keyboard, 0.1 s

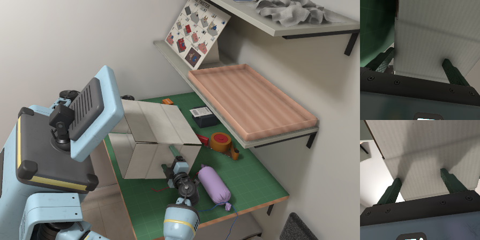R 14 857 936, -39 0 92, -27 96 -12, 90. L -142 914 1240, 40 -1 -92, 27 -96 13, 110. Base. Camera 1861, 4 58 82, 100 -7 0

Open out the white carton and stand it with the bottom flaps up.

R> d2 r6 w1 k2 j5 L> a2 r9 s1 k2 j5 x1
